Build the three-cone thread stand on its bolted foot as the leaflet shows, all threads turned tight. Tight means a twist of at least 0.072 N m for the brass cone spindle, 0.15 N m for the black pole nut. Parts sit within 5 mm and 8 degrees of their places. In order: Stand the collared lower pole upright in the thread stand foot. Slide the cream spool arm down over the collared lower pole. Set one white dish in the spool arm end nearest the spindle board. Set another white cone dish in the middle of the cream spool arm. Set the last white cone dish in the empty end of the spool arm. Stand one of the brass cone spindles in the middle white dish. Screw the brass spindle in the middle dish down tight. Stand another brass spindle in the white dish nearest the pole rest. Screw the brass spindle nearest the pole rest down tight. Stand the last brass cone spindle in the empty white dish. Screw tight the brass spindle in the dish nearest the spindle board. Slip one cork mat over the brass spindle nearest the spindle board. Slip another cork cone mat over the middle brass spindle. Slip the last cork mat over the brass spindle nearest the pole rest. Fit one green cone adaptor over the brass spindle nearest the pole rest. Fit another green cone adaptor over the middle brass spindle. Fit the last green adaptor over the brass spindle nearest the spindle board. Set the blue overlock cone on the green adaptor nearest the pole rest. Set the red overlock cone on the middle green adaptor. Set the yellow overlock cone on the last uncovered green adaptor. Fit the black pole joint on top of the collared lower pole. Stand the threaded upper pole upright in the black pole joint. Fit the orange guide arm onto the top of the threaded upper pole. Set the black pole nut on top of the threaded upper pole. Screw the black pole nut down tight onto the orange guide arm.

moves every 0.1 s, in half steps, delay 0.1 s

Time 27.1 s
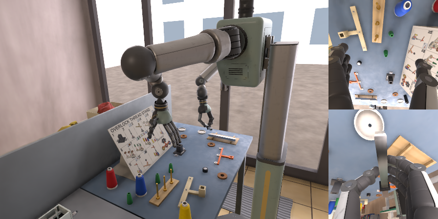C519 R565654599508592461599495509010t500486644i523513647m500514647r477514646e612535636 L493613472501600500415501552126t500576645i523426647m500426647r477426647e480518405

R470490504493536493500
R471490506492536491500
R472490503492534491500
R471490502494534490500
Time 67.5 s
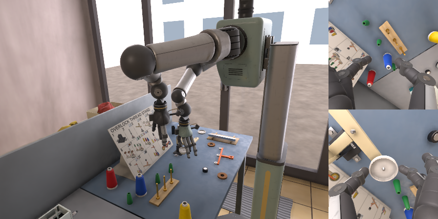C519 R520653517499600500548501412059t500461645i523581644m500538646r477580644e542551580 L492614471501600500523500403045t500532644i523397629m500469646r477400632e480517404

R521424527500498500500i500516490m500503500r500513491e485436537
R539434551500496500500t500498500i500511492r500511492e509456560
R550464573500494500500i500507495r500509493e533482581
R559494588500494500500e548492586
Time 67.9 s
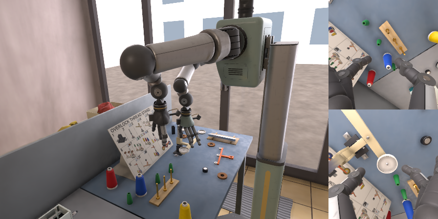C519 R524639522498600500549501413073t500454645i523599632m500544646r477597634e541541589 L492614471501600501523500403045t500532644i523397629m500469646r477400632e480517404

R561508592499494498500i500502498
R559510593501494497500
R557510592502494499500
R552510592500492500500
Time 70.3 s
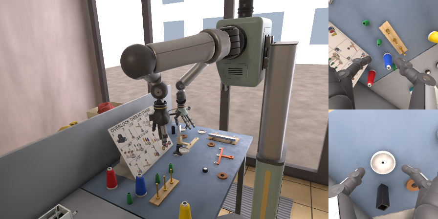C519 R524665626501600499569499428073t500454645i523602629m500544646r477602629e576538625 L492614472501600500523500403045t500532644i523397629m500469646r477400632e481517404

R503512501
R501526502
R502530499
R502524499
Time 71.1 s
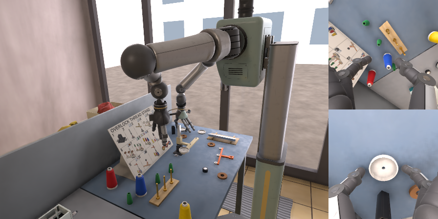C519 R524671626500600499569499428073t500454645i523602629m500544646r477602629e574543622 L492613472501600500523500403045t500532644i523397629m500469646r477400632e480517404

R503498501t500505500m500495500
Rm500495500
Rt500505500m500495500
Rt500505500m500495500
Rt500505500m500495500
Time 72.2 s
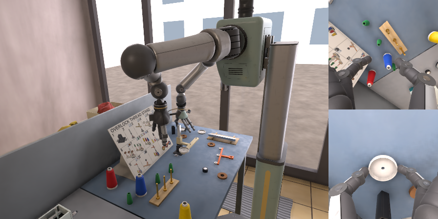C519 R524671626500600499569499428055t500462645i523602629m500535647r477602629e574543622 L492614472501600500523500403045t500532644i523397629m500469646r477400632e480517404

R502494499i500494505
R502468499t500514497i500494505m500479495r500494505
R503438493i500493505r500494505
R504426469500502500500i500493504r500494505
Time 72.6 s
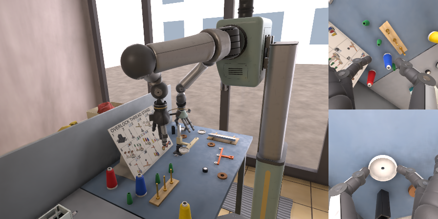C519 R524669626500600499569499428052t500463645i523596635m500533646r477596635e575541624 L492614472501600500523500403045t500532644i523397629m500469646r477400632e480517404

R507430442500506500500i500493504
R508450418500508500500i500493504r500497502
R507474401500508500500i500493504e489492497
R510486395500508500500
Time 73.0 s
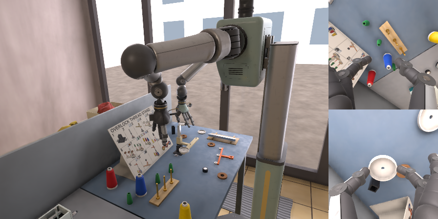C519 R525655615500600500566500425052t500464645i523587640m500533646r477589640e579533629 L492613472501600500523500403045t500532644i523397629m500469646r477400632e481517404

R509486396500508500500i500494503r500501499
R510486395500508500500i500495503
R508486394500508500500
R510488398500508500500
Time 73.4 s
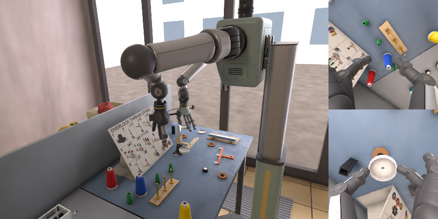C519 R526652592500600500562500421052t500464645i523580644m500533646r477585642e575534626 L492614472501600500523500403045t500532644i523397629m500469646r477400632e480517404

R511488397500508500500
R510486395500508500500e453518461
R509486396500508500500e449518456
R509486396500510500500e449520452
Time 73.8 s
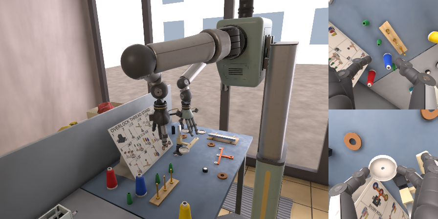C519 R528649569500600500557501418052t500464645i523578645m500533646r477584643e566538620 L492614472501600500523500403045t500532644i523397629m500469646r477400632e480517404

R510488395500510500500e450522446
R510488398500508500500e452524441
R510488405500508500500e455522438
R508500425e466520448
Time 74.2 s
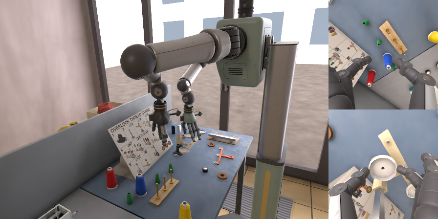C519 R530647547500600501551501414052t500464645i523578645m500533646r477584643e556543608 L492614472501600500523500403045t500532644i523397629m500469646r477400632e480517404

R506510449498504501500e479516461
R504510476e491510482
Re499504494
hold
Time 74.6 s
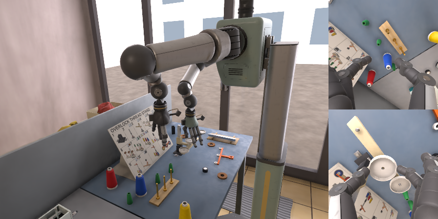C519 R530648534499600500548501412052t500464645i523578645m500533646r477584643e550547599 L492614471501600500523500403045t500532644i523397629m500469646r477400632e480517404

hold
R504500500500500500500
R504502500
R504506500503500501500
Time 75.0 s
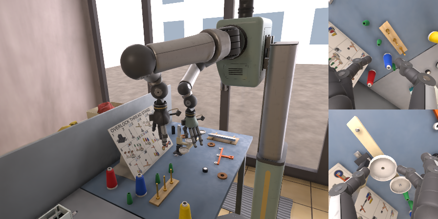C519 R531648535499600500548501412052t500464645i523578645m500533646r477584643e550547599 L492614472501600500523500403045t500532644i523397629m500469646r477400632e480517404

R506508501
R504510502
R502510503
R503508501
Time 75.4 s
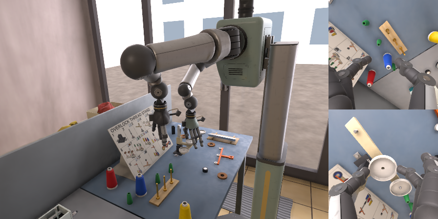C519 R531650535499600501548502412052t500464645i523578645m500533646r477584643e550548598 L492614471501600500523500403045t500532644i523397629m500469646r477400632e480517404

R503508501
R503508501
R503508501
R503508501
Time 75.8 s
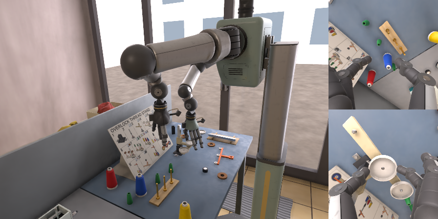C519 R531652535499600502548502412052t500464645i523578645m500533646r477584643e551549598 L492614472501600500523500403045t500532644i523397629m500469646r477400632e480517404

hold
hold
R503500501
hold
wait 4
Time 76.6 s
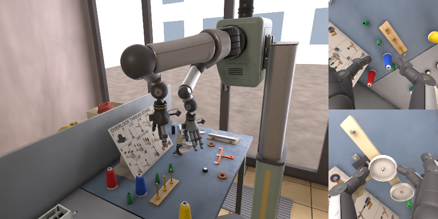C519 R531653535499600502548502412052t500464645i523578645m500533646r477584643e551550598 L492614471501600500523500403045t500532644i523397629m500469646r477400632e480517404

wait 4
Rt500510498m500485497r500503498
Rt500503500m500496500r500501499
Rt500499500m500501500r500501500
hold
Rt500499500r500502499
Rt500499500m500501500
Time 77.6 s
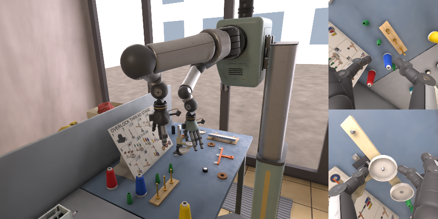C519 R531653535499600501548502412056t500462645i523578645m500536646r477584643e551550598 L492614472501600500523500403045t500532644i523397629m500469646r477400632e480517404

Rt500496500i500504498m500503500r500504498
R503494501t500492500i500512494m500508500r500509494
R508472505t500492500i500516490m500509500r500510493
R516452514500504500500i500516489m500506500r500513490
R536472539500514500500t500497500i500512490r500509493
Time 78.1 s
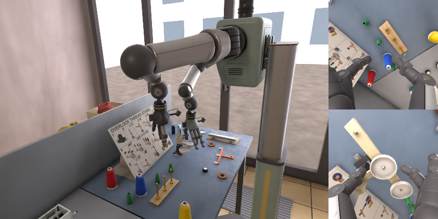C519 R532649535499600501548502412070t500455645i523590639m500543646r477592638e551549599 L492614471501600500523500403045t500532644i523397629m500469646r477400632e480517404

R557504566500524500500t500499500i500509493r500507494
R569520577500526500500r500507494
R571522581498526501500i500503498r500504497
R566522581498526501500i500501499r500504496e584492568
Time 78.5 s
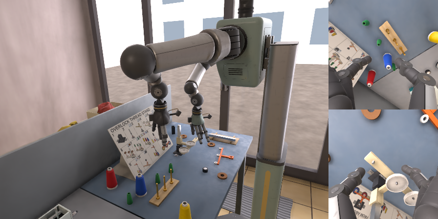C519 R543650549499600502532502405072t500454645i523602630m500544646r477598633e562548611 L492614472501600500523500403045t500532644i523397629m500469646r477400632e480517404

R560522583499528498500r500503497
R548522586500528500500
R542524591500528500500i500501499
R534524597498528501500r500501499
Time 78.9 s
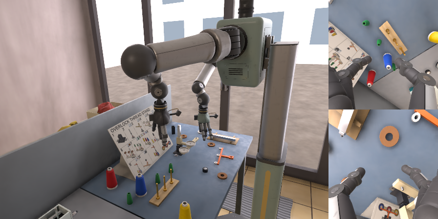C519 R555655568500600501512501401072t500454645i523602630m500544646r477602630e581546625 L492614472501600500523500403045t500532644i523397629m500469646r477400632e481517404

R526522599497528499500
R517522600500526500500e560476524
R508522601500526500500e547478518
R503520599498526501500e541484513
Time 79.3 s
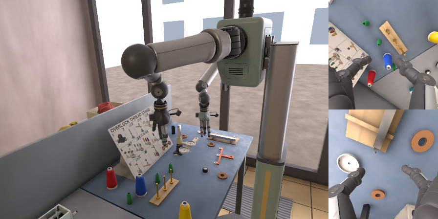C519 R560660590500600500491500400072t500454645i523602629m500544646r477602629e598541632 L492613472501600500523500403045t500532644i523397629m500469646r477400632e480517404

R500518596498524501500e533490508
R501516582500520500500e522492505
R504512561500516500500e511496503
R503506531
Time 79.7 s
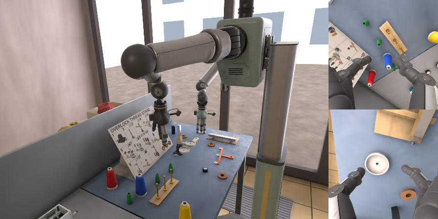C519 R560665609501600499474499403072t500454645i523602629m500544646r477602629e606538634 L492613472501600500523500403045t500532644i523397629m500469646r477400632e480517404

hold
hold
hold
R502498499
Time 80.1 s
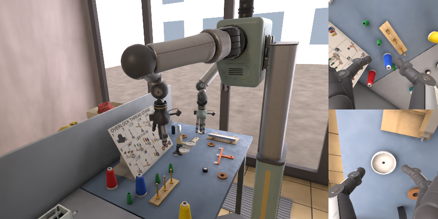C519 R560665611500600499472499404072t500454645i523602629m500544646r477602629e607538635 L492613472501600500523500403045t500532644i523397629m500469646r477400632e480517404

hold
R502506499500502500500
R503518498
R502526496
R502528499
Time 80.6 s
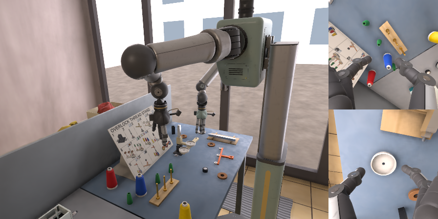C519 R560667611501600499472499404072t500454645i523602629m500544646r477602629e606539634 L492613472501600500523500403045t500532644i523397629m500469646r477400632e480517404

R502520499
hold
hold
hold
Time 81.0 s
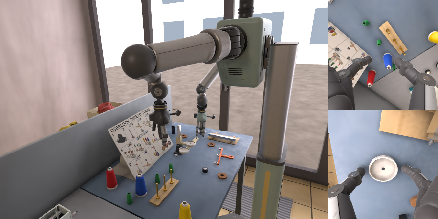C519 R560671611501600499472499404072t500454645i523602629m500544646r477602629e605542633 L492613472501600500523500403045t500532644i523397629m500469646r477400632e480517404

Rt500504500m500496500
Rt500505500m500495500
Rt500505500m500495500
Rt500505500m500495500
Rt500505500m500495500
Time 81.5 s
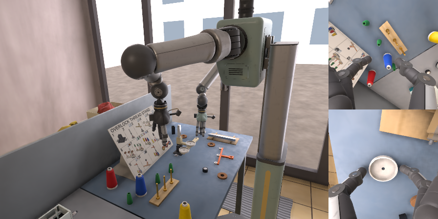C519 R560671611501600499472499404065t500458645i523602629m500540646r477602629e605542633 L492613472501600500523500403045t500532644i523397629m500469646r477400632e480517404

Rt500505500m500495500
Rt500505500m500495500
Rt500505500m500495500
Rt500503500i500499501r500499501
Rt500507499i500496504m500487498r500496504
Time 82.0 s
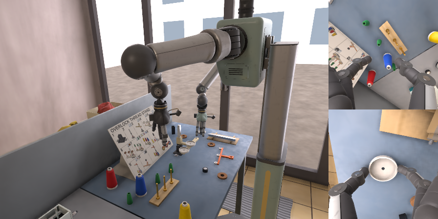C519 R560671611500600499472499404055t500463645i523602629m500536647r477602629e605542633 L492613472501600500523500403045t500532644i523397629m500469646r477400632e480517404

Rt500512498i500494505m500480496r500494505
Rt500513497i500494505m500480495r500494505
R502484499t500515497i500494505m500479495r500494505
R502454499i500494505r500494505
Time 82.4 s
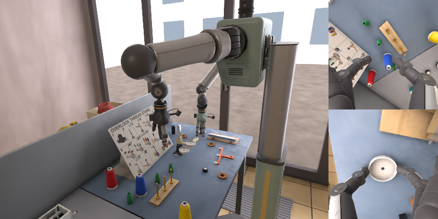C519 R560671611501600499472499404053t500463645i523597634m500533646r477597634e605542633 L492613472501600500523500403045t500532644i523397629m500469646r477400632e480517404

R496432486501494502500i500493505r500493505
R490426464501486502500
R483436442500478500500e477476505
R478458422502470499500i500496502r500496503
